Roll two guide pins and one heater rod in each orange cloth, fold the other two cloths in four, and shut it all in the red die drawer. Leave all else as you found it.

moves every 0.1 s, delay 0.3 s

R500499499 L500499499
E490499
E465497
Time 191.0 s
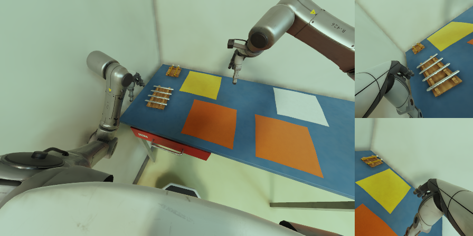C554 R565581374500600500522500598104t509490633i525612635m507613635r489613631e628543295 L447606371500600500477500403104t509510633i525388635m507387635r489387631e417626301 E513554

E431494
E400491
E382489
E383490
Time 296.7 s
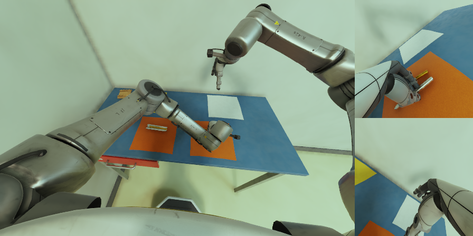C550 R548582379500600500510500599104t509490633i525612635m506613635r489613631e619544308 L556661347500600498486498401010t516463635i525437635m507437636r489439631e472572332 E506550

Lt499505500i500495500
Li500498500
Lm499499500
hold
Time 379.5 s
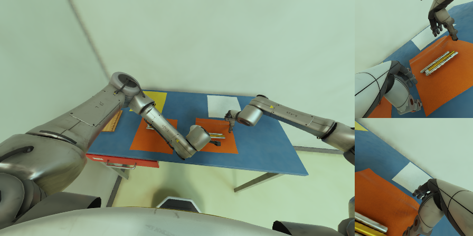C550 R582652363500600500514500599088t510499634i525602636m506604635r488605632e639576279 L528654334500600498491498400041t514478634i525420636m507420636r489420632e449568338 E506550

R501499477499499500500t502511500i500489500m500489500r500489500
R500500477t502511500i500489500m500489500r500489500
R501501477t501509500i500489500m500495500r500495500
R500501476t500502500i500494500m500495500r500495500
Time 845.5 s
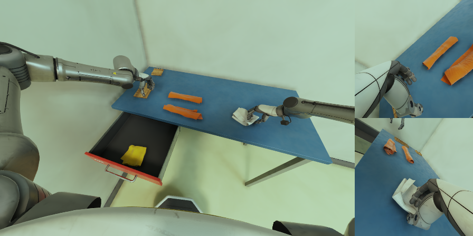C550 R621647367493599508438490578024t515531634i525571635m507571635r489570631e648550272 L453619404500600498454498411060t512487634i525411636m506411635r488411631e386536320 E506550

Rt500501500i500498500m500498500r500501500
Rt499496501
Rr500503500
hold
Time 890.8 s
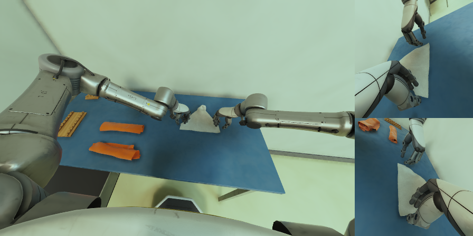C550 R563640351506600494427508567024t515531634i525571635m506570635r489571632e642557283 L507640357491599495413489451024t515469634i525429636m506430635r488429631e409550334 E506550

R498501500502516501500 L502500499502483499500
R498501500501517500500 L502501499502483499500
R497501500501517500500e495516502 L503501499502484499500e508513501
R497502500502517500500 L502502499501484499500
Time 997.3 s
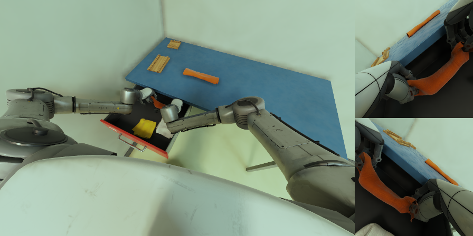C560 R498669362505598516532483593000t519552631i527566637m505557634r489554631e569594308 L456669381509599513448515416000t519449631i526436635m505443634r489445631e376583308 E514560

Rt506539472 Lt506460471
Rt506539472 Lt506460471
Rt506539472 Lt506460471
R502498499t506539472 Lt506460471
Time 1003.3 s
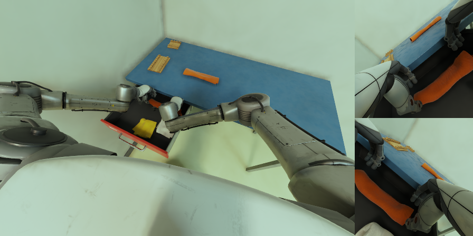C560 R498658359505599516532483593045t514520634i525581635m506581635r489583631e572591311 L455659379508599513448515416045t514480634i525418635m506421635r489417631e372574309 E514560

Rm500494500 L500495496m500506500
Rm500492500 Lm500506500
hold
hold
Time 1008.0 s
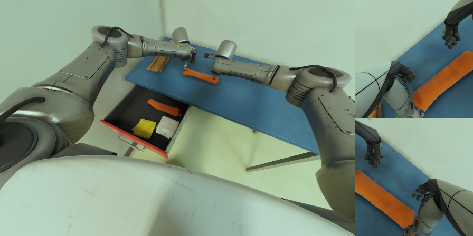C560 R563631410500600500539500592079t511503634i525598636m507598635r489599631e602564311 L521631429499600498450498413079t511496634i525401635m507402635r489401631e444557350 E514560

hold
hold
L500499498
hold
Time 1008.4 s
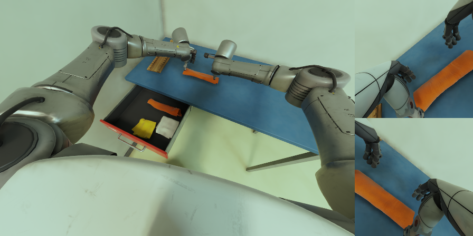C560 R563631410500600500539500592079t511503634i525598636m507598635r489599631e601564311 L520631429499600498450498413079t511496634i525401635m507402635r489401631e444557349 E514560

R500502499 L500502499m500499500
R500507499 L500506500
R500510499t500501500i500499500 L501510500500499500500t500501500r500499500
R500510499 L500510500
R500509499m500499500r500499500 L500509500i500499500
R500509499 L500509499
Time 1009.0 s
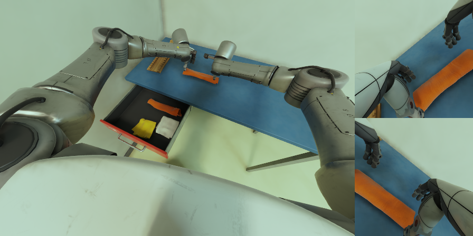C560 R563632410500600500539500592079t511503634i525598636m507598635r489599631e601565311 L521632429499600498450498413079t511496634i525401635m507401635r489401631e444558349 E514560

R500508498 L500509498500499500500
R500508498 L499508498
R500508498 L499507499
R500507499 L500507499
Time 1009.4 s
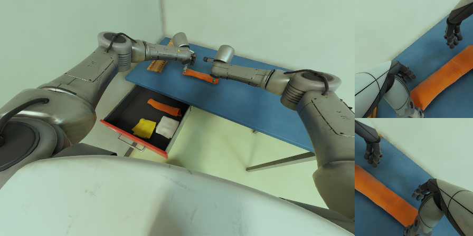C560 R563637410500600500539500592078t511504634i525598636m507598635r489598631e600568310 L521637430499600498451498413080t511497634i525401635m507401635r489400631e446561349 E514560

R500507499 L500507498
R499506499 L500507498
R499506498 L499506498
R500505498 L499505498
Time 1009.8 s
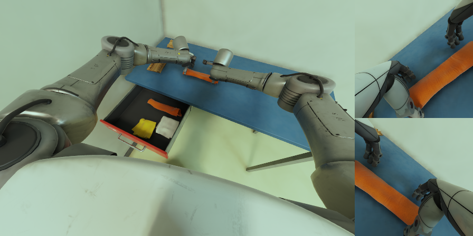C560 R563641410500600500540500592077t511504634i525598636m507598635r489598631e599571310 L521641430500600498452498412081t511497634i525400635m507401635r489400631e448564348 E514560

R501504498 L500504498
hold
hold
hold
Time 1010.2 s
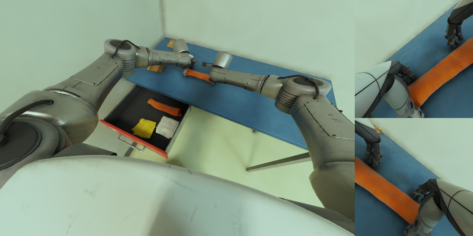C560 R563644410500600500539500592077t511504634i525598636m507598635r489598631e598573310 L521644430499600498452498412081t511497634i525400635m507401635r489400631e449566348 E514560

Rt501503500i500497500m500497500r500497500 Lt500499500i500501500m500500501r500503500
Rt500506500i500498500m500498500 Lt500490500i499506500m500503500
Rt501519499i499490500m500495499 Lt501478500i499513501m500507500
Rt500501500i500499500m500499500 Lt502465496i499520500m500511499
Rt500510500i500493500m500495500r500496500 Lt502471495i499518499m500513499r500508500
Rt499494501i500501500m500498501 Lt498513500i501496499m500500501r500504500
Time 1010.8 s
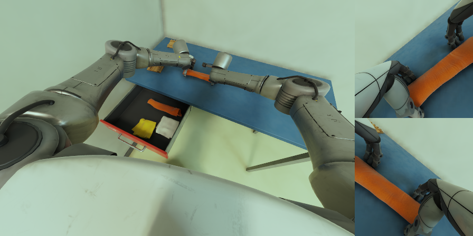C560 R563644410500600500539500592073t511507634i525596636m507596635r489596631e598573310 L521645431500600498452498412078t511495634i525402635m506401635r489402631e449566348 E514560

Rt500497500m500498500r500497500 Lt496526502i501487500
Lt495527503i501483500m500494501
Lt498510500m500496500
Lt500502500i500499500m500496500
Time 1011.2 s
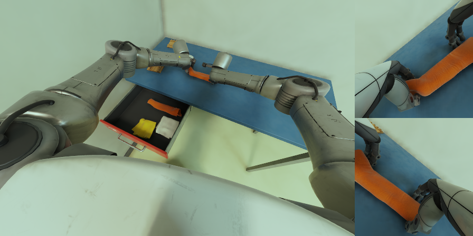C560 R563644410500600500539500592059t513516634i525590636m507592635r489593631e598573310 L521645430500600498452498412034t516467631i524420635m506413635r489408631e449566348 E514560

Rt500503500i500497500m500497500r500497500 Lt501496500i500505500m500501500r500503500
Rt500506500i500498500m500498500 Li500506500m500502500
Rt501519498i500490499m500495499 Li500505500
Rt500501500i500499500m500499500 Lt500490499i499505500m500504500
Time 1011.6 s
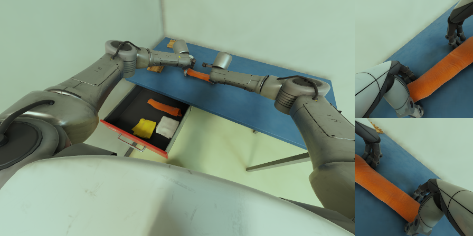C560 R563644410500600500539500592065t512510634i524591636m507591635r489592631e598573310 L521645430500600498452498412070t512492634i525404635m506408635r489407631e449566348 E514560

Lt501479497i499510499m500507499
Lt502473495i499514499m500509499
Lt499507500i500497500m500498500
Li501492501m500495501
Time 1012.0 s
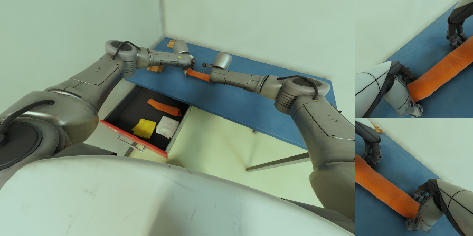C560 R563644410500600500539500592048t514522633i524585635m506588635r489589631e598573310 L521645430500600498452498412061t512487634i525410635m506410635r489410631e449566348 E514560

Rt500499500 Lt496522502i501489501m500494501
Lt499509500i501493500
Lt500502500
hold
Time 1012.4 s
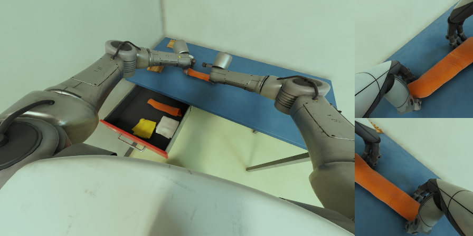C560 R563644410500600500539500592058t513514634i524588636m507588635r489589631e598573310 L521645430500600498452498412051t514480633i524414635m506412635r489410631e449566348 E514560

Rt500503500i500497500m500497500r500497500 Lt501496500i500503500m500503500r500503500
Rt501510499i500495499 Li500505500
Rt500501500i500499500m500499500r500499500 Li500506500r500503500
Rt500505500i500497500m500498500r500497500 Lt500496500i499502500m500501500r500504500
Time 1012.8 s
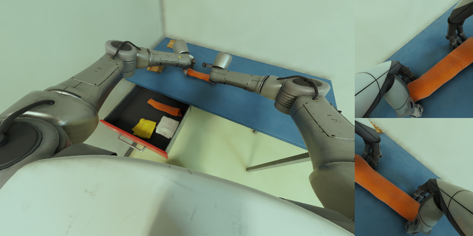C560 R563644410500600500539500592059t513514634i524588636m507588635r489589631e598573310 L521645430500600498452498412063t512488633i525407635m506411635r489410631e449566348 E514560

Rt499497500i501500500m500499500r500499500 Lt501487500i499506500m500504500r500505500
Lt501479497i499510499m500507499
Rt500501500i500498500m500497500r500498500 Lt502469493i499518498m500511498r500504500
Rt500508500i499496500m500498500r500495500 Lt499507501i501501500m500501500r500499500
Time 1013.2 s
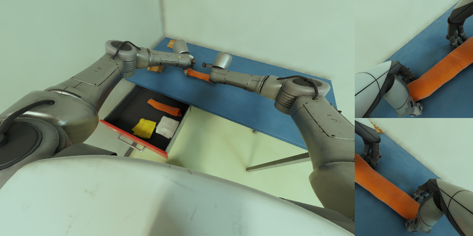C560 R563644410500600500539500592050t513519634i525584635m506585635r489585631e598573310 L521645430500600498452498412052t513482634i525413635m506414635r489415631e449566348 E514560

Rt502523496i499487499m500494499r500494500 Lt497516503i501495501m500498501r500499500
Rt503536490i499480496m500490498r500494500 Lt496525504i501490502
Rt502526493i499484497m500490498r500494500 Lt498509501i500495501
Rt499508498i500492498m500493499r500493500 Lt500501500i500497500
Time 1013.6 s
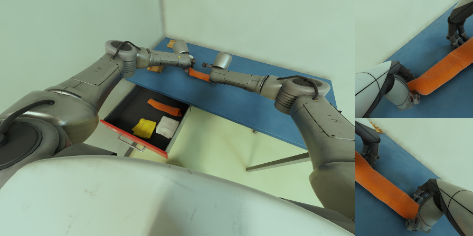C560 R563644410500600500539500592045t514522634i525582635m506583635r489582631e598573310 L521645430500600498452498412030t516467632i524423635m506420634r489417631e449566348 E514560

Rt497497502i500499500m500498500r500495500 Lt501494500i500503500m500503500r500503500
Rt497489503i500503501m500502501r499500500 Lt501488498i500506499m500502499r500507500
Rt496482504i500509502m500505502r500505500 Lt502477496i499513498m500506499
Rt496481504i501510502m500506502r500506500 Lt503467490i498520496m500509498r500505500
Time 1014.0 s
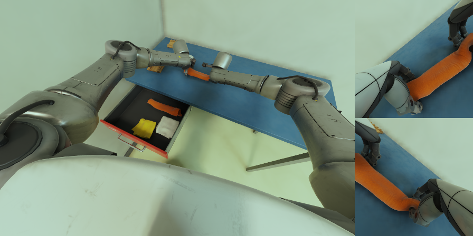C560 R563644410500600500539500592009t518545629i524568633m506573633r489575631e598573310 L521645430500600498452498412049t513483634i525417636m506417635r489417631e449566348 E514560

Rm500504501 Lt499506501i500498501m500500501r500498500
Lt497518503i501491502
Lt495527505i501486502
Lt498510501i501493500
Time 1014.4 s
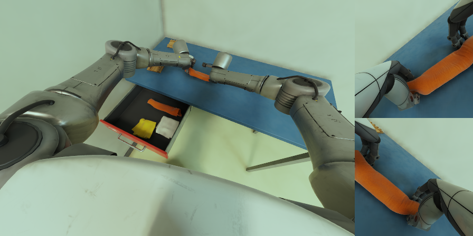C560 R563644410500600500539500592037t514525634i525578635m506578635r489579631e598573310 L521645430500600498452498412012t518457629i524431634m506425634r489423631e449566348 E514560

Lt500501500i500496500
hold
Rt500502500r500497500 L500499499t501495500i500504500m500503500r500503500
Rt501509499i499496500m500498500r500494500 Li500505500
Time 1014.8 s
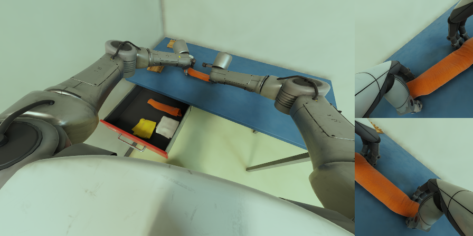C560 R563644410500600500539500592040t514523634i525578635m506579635r489579631e598573310 L521645430500600498452498412045t514480634i525419635m506421635r489420631e449566348 E514560

Rt500502500i500499500r500499500 Li500505500m500503500
Rt500504499i500498499r500498500 Lt501491498i499505499m500503499r500504500
Rt501510498i500494499m500496499r500496500 Lt502480495i499510498m500506498r500505500
Rt501514497i499492499m500496499 Lt502475493i499513497m500508498
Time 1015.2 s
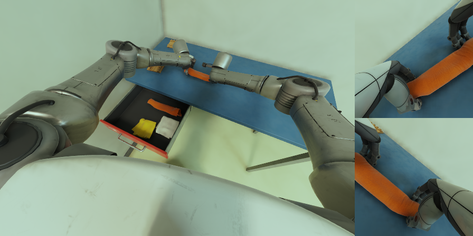C560 R563644410500600500539500592034t515527634i525577635m506578635r489576631e598573310 L521645431500600498452498412037t514476634i525422635m506423635r489423631e450566348 E514560

Rt502523493i499487497m500493498 Lt502473490i499515495m500509497r500503500
Rt503531487i498482494m500489497r500497500 Lt503471486i498519493m500511497r500504500
Rt501520492i499488496m500492498r500497500 Lt501480491i499515495m500508498r500504500
Rt499506499i499494499m500496500r500496500 Lt499492498i499510498m500504500r500504500
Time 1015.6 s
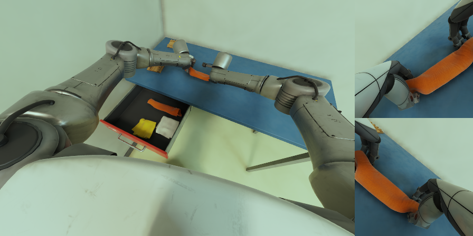C560 R563644410500600500539500592019t517537632i524570634m506574635r489572631e598573310 L521645431500600498452498412011t518457630i524431634m506430634r489428631e450567348 E514560

R499499498t498500501i500496500m500498501r500496500 Lt498499501i500507499m500502501r500504500
Rt498497501i500497500m500499500 Lt498504503i500505500m500501501r500504500
Rt498497502i500498500m500499500r500497500 Lt498505503i500504500r500504500
Rt498496502i500499500r500497500 Lt498506503i500502500r500503500
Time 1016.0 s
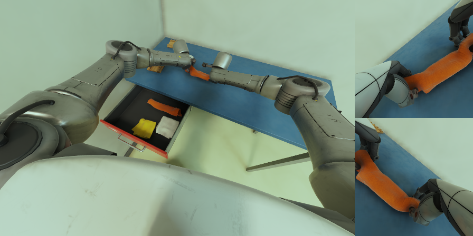C560 R563644410500600500539500592005t518547630i524566634m507569634r489568631e598573310 L521645431499600498452498412001t519450628i524433634m506434633r489432631e450567348 E514560

Rt499496502i500500501 Lt498505502m500501501r500503500
Rt499497501 Lt499504502
Rt499497501m500500501r500499500 Lt499504501i500499500r500502500
R499499499
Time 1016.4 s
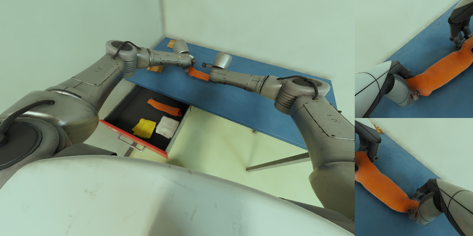C560 R563644410500600500539500592009t517541633i524566634m507568634r489564631e598573310 L521645431499600498452498412006t518457632i524435635m506435634r489437631e450566348 E514560

Rr500499500 Lr500501500
Rm500499500r500499500 Li500500501
R500499498 Lt500501501
Rr500499500
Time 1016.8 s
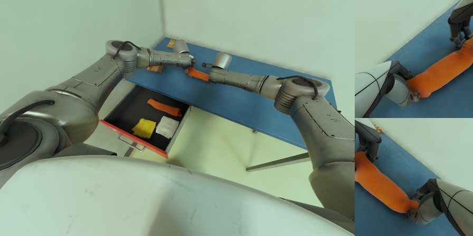C560 R563644410500600500539500592013t517538634i524566635m507568635r489563631e597573310 L521645431499600498452498412010t517461633i524434634m506436635r489439631e450566348 E514560

hold
Lr500501500
Lm500501500
hold
Lr500501500
hold
hold
hold
Rt500499500
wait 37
Rt500506498i500497499m500498499 Lr500499500
Rt501514496i499493498m500496499 Li500501500m500499500r500497500
Rt502522492i499488496m500494498 Lt500501500r500495500
Rt502520492i499489496m500494498 Lm500500501r500498500
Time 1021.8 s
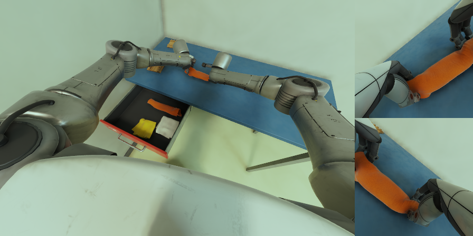C560 R563644410500600500539500592013t516537634i524566635m507567635r489562631e597573310 L521645431500600498452498412010t516462634i524434635m506437635r489441631e450566348 E514560

Rt504532483i498481492m499489495r500499500 Lt500497500i501504500m500504500r500505500
Rt506541473i496474487m499486493 Lt501496500i501505500m500505500r500505500
Rt506541473m499485493 Li500506500m500506500r500505500
Rt506541473i495474487r500499500 Lt501496500i500507499m500505500r500506500
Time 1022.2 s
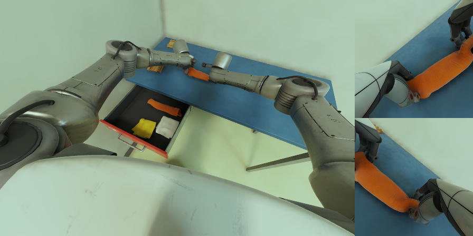C560 R563644410500600500539500592004t518544632i525563634m507565635r489562631e597573310 L521645431500600498452498412011t516463634i524435636m506436636r489437631e450566348 E514560

Rt506541473i495473487 Lt501496500i499507499m500506500
Rt506541473m499484493r500498500 Lt501495500i500508499m500506499r500505500
Rt506541472i495472486m499483493 Lt500499500m500507499
Rt506542472i495471486r500498500 Lt502485495i498510496m499506497
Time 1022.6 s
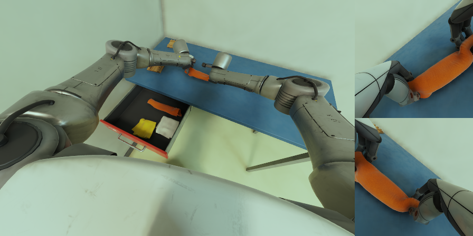C560 R563644410500600500540500592001t518546631i525563634m506565635r489561632e597573310 L521645431500600498452498412004t517460634i525439636m507442636r489443632e450566348 E514560

Rt506542472 Lt505463483i495521490m499512493
Rt506542472m500483492r500498500 Lt508447468i492529483m498517489
Rt506543471i495471485m500483492 Lt509445465i493532482m498519489
Rt506543471 Lt509446465i495533481
